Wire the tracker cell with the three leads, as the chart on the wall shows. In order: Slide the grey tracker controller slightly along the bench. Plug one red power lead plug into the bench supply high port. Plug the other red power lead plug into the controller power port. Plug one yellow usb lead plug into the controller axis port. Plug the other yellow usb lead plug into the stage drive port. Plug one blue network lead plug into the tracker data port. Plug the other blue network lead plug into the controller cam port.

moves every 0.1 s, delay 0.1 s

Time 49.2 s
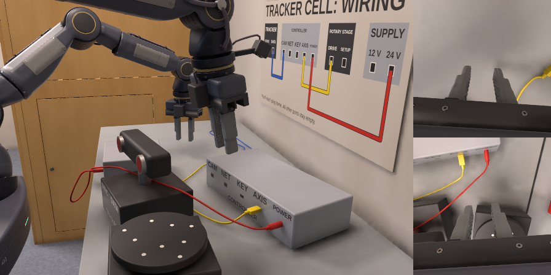C518 R506551394516598506539500408027e427478355 L484590528500600500593500463033e415502502

B485557438
B484562432
B483566427
B483568426
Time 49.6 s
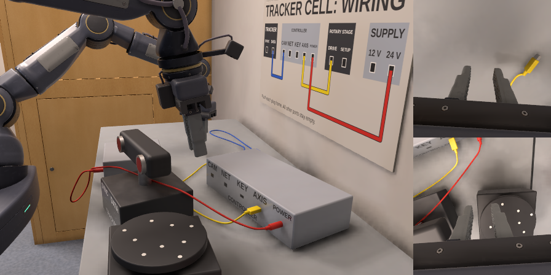C518 R492551390517598503521499402027e408479367 L496591526500600500584500446033e424502513

B483568427
B483566429
B485559435
B486555440
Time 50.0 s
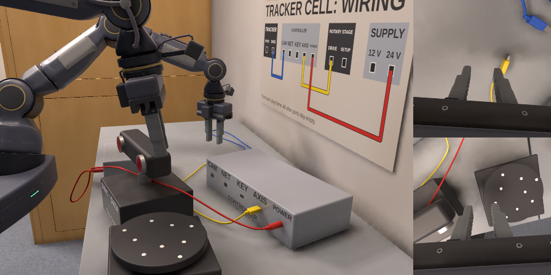C518 R477551390518598499501499400027e390479383 L509591522500600499572500430033e436503523

B487547448
B489538459
B492527470
B495516482
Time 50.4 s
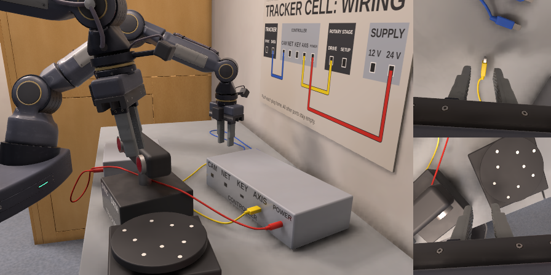C518 R468551391517598497489499401027e381479395 L516591518500600499562499422033e444502528

hold
hold
hold
hold
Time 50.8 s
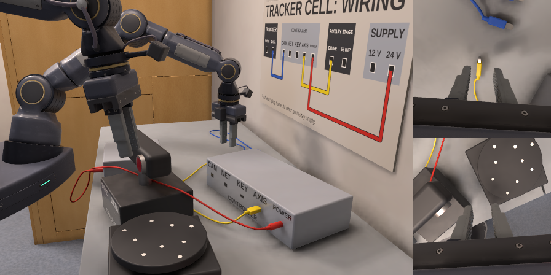C518 R468551390517598497487499401027e380479396 L517591516500600500561500421033e444502528

hold
hold
hold
L498498501
L498497502501500500500
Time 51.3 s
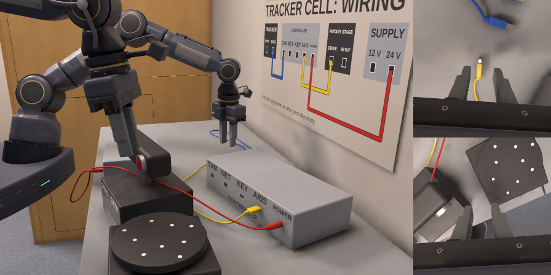C518 R468551390517598497488499401027e380478396 L516590517500600499561500421033e444502529

L498498502
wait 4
L499499500
L499499501
hold
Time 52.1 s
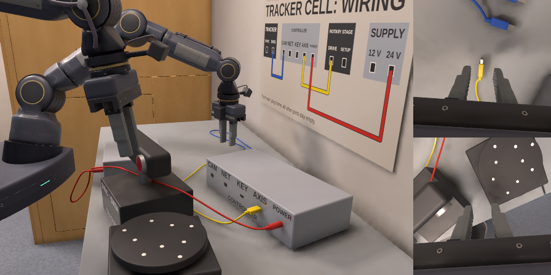C518 R468551390517598497488499401027e380478396 L516590518500600500561500421033e444502529

hold
hold
L498503500500499499500
L498509500
L499516500
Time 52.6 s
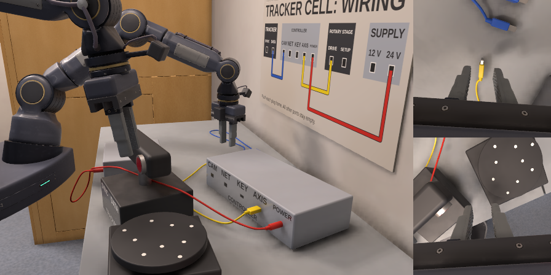C518 R468551390517598497488499401027e380478396 L516592518501600500562500422033e444502529

L499520500500499500500
L499521500
L499517500
L499512500
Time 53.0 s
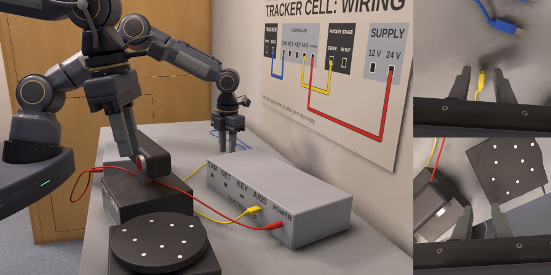C518 R468551390517598497488499401027e380478396 L516600518500600500563500422033e446506529

L499507500
L499503499
hold
hold
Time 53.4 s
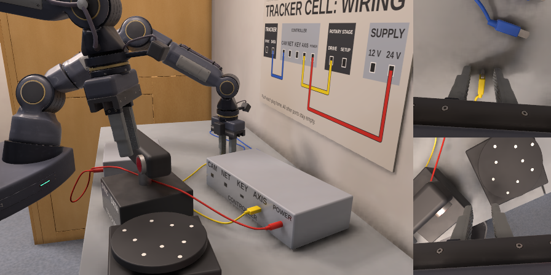C518 R468551390517598497488499401027e380478396 L516603518500600500563500422033e447507529

hold
R499499500500500500507 L498499500500500500467
hold
L499499500
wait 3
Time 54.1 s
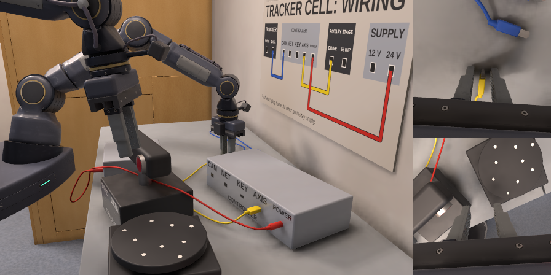C518 R468551390517598497488499401034e380479396 L516603518500600500563500422009e447507529

hold
hold
R497499497503500499500 L499495499
R496497494507499497500 L499489499
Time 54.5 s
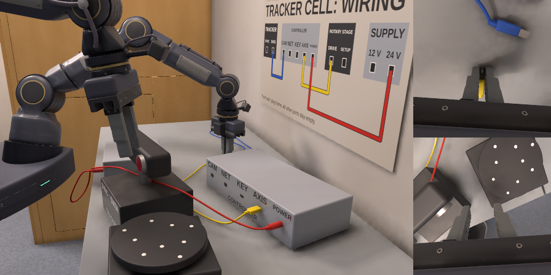C518 R468551390517598497488500401034e380479396 L516603518500600500563500422008e447507529

R493494487515498495500 L498479493499501499500
R490491479524498493500 L496468483498502498500
R488487472532498491500 L494462466496504497500
R487483468537499489500 L493463450494507496500
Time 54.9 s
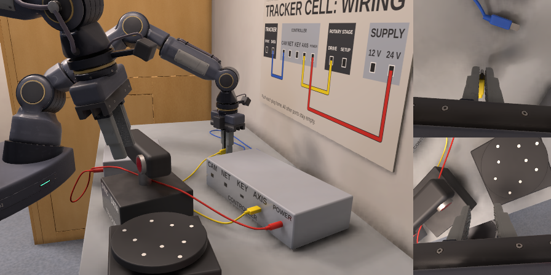C518 R465548384524594522491525404034e373480384 L516593514502600498561497421008e443500527

R489486472536499490500 L492467438493508495500
R494494483531500492500 L492469436492508495500
R499502496522500495500 L492471436492509495500
R501506503 L491472434491509495500e495492489
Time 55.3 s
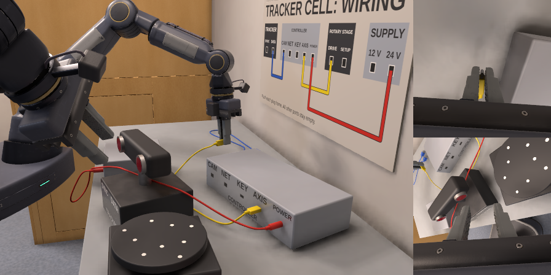C518 R462544375536570562497567426034e371487370 L512580489508599487551485415008e438493522

R501505506503500499500 L490475433491509495500e498495488
L490477433490509495500e500498485
L490478432490509496500e502501482
L490478433491509496500e504503481
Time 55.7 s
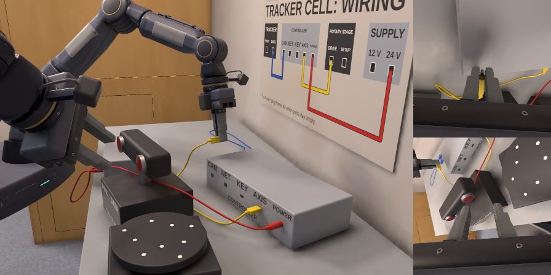C518 R462546376537566566498571430034e371488369 L508570461512596474538471412008e438492516

R500499501 L490477432490509496500
L489478433490509496500
L488477432490509496500
L486477432490509497500
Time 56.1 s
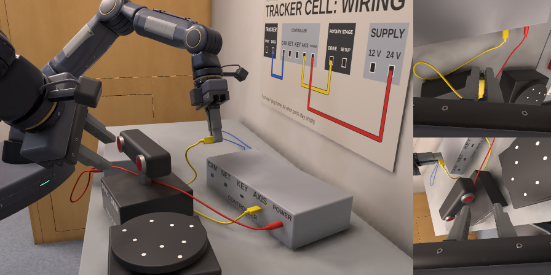C518 R462546376537566566498571430034e371488369 L504561432513590459525457413008e439493506

L485479432489510497500
L483484432489510498500
L476491436489509498500
L463496441489510498500
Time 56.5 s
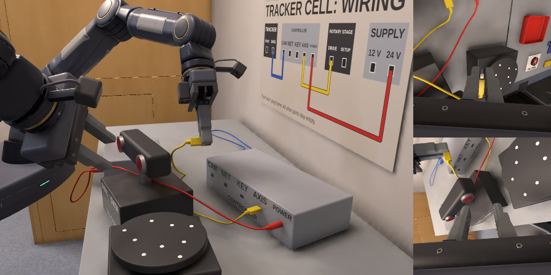C518 R462546376537566566498571430034e371488369 L498553404509583445512445418008e441498494

L452498451489510498500
L446499461489509499500
L452498471491507500500e499498501
L464499480494505500500
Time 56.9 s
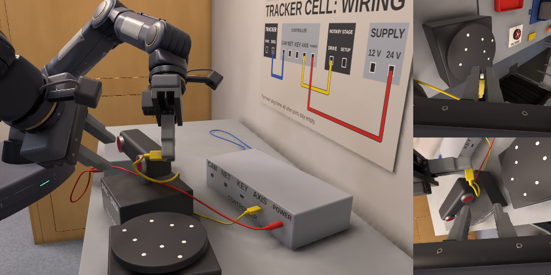C518 R462546376536566566498571430034e371488369 L478553384502574433500433426008e439497492

L481499490496503500500
L492499497
L498499501
hold
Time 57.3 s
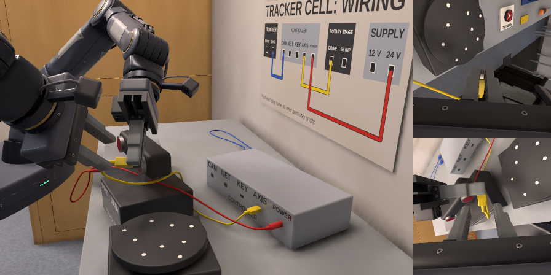C518 R462546376536566566498571430034e371488369 L471553380500571429498429429008e439497492

hold
L499499501
hold
R499499503 L500499502
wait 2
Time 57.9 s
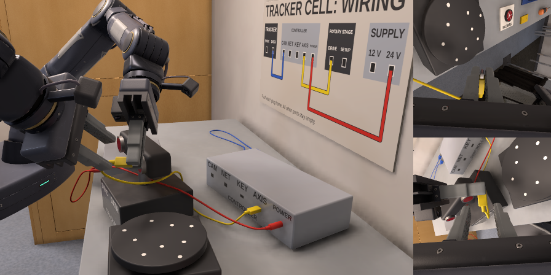C518 R462546377536566566498571430034e371488369 L471553380500571429498429429008e439497492

R500498501
hold
hold
R500502503
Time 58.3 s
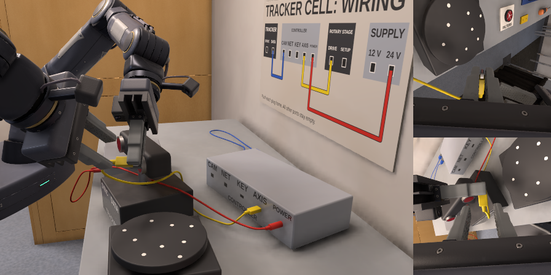C518 R463546377536566566498571430034e371488369 L471553380500571429498429429008e439497492

R501504505500499501500
R502507508500498501500
R504509509499498501500
R504510511
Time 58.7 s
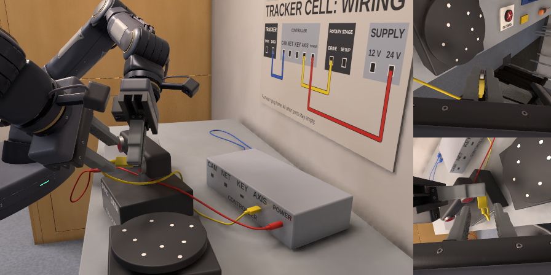C518 R464549379534567566499571429034e373489369 L471553380500571429498429429008e439497492

R505510511
R503507510
R502505507
hold
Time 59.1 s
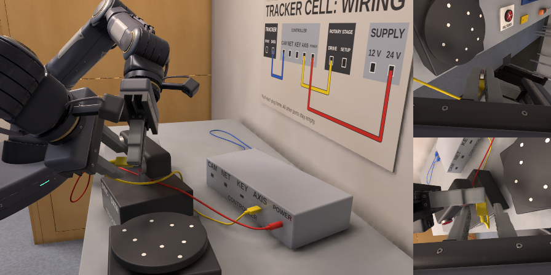C518 R466552382534567566499570429034e375490370 L471553380500571429498429429008e439497492

hold
hold
R499499501500500500466
hold
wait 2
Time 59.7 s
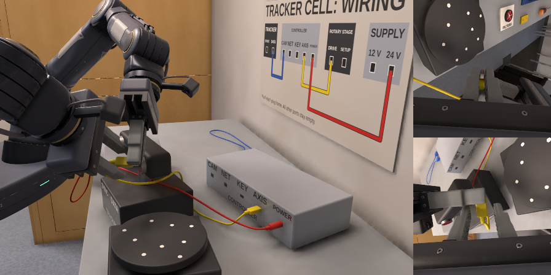C518 R466553382534567566499571429024e375490370 L471553380500571429498429429008e439497492

hold
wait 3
L499499501500500500522
hold
hold
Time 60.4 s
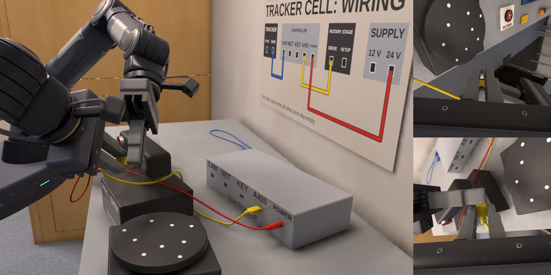C518 R466553382534567566499571429015e375490370 L471553380500571429498429429009e439497492

hold
hold
hold
L499497504
L499494507
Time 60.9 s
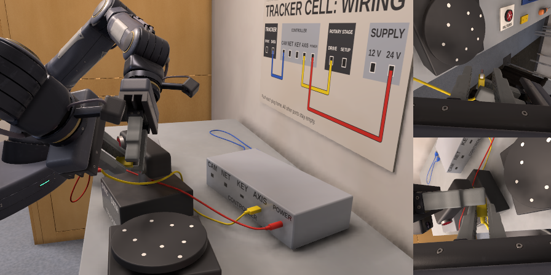C518 R466553382534567566499571429015e375490370 L471553380500571429498429429030e439496492

L499487514
L499479522
R497503500497499500500 L503476534506500500500
R492510498491497499500 L507479548516501500500
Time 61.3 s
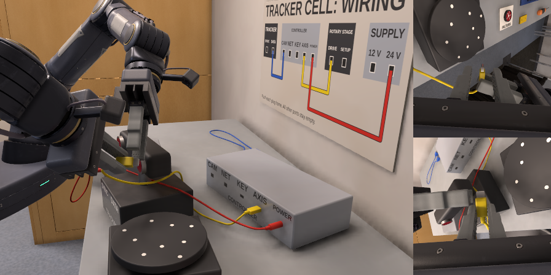C518 R466553382534567566499570429015e375490370 L471547387500571430498430429030e437492499

R483522494482494499500 L512484560527500500500
R473535490471491498500 L515488568534500499500
R468546486463489496500 L516491568536500499500
R466552484460488494500 L516491566535500499500
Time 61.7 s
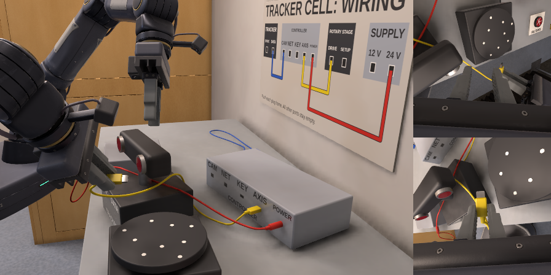C518 R458564379530584546508546411015e370483375 L477541411501592461497461408030e431487498

R471555486465489494500 L514492556530500500500
R479556490476492495500 L509493540522500500500
R489548495486496497500 L505496523514500500500
R495531498 L502498510
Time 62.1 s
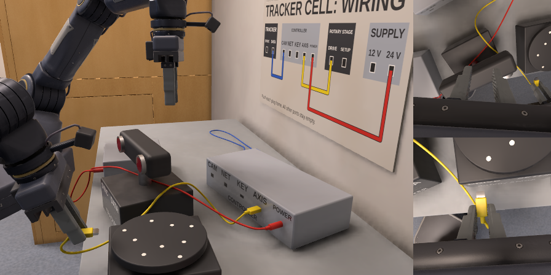C518 R447587374533594512523504403015e371481378 L482538431501600497497497400030e430488492

R498515500
R498506500
hold
hold
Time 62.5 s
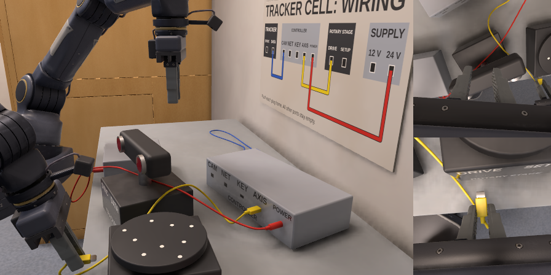C518 R447594374533594509523501403015e373483378 L483538432501600500497500400030e430488491

R501499501499500500500
R504499501
R508500501498500500500
R512500502
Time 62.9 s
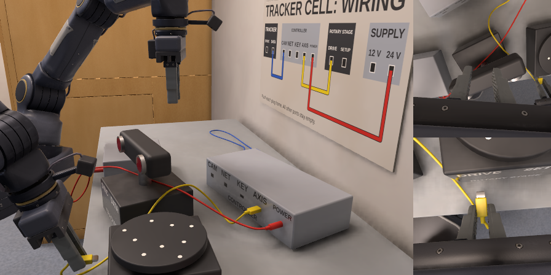C518 R449594374533594508523500403015e374483378 L483538432501600500497500400030e430488491

R513500504
R512499504
R511499504
R510499504
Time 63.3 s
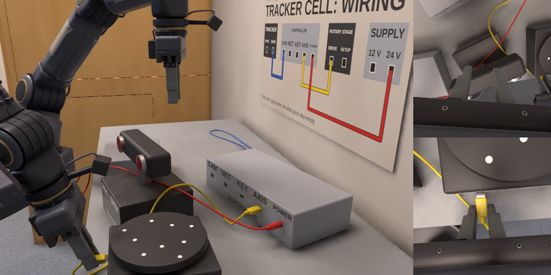C518 R453594375532594507523500403015e378484380 L482538432501600500497500400030e430488491

R510499504
R509499503
hold
R505499502
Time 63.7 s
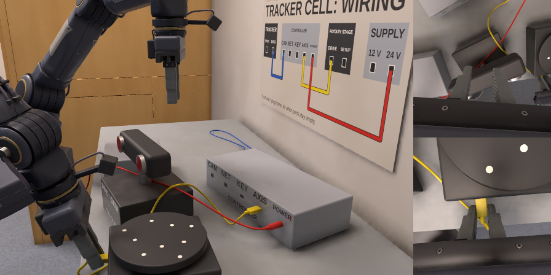C518 R455594375532595507523500403015e379485380 L482538432501600500497500400030e431488491

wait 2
R504499502
R502499502500500499500
R500499501
R498499501499500500500
R498499501
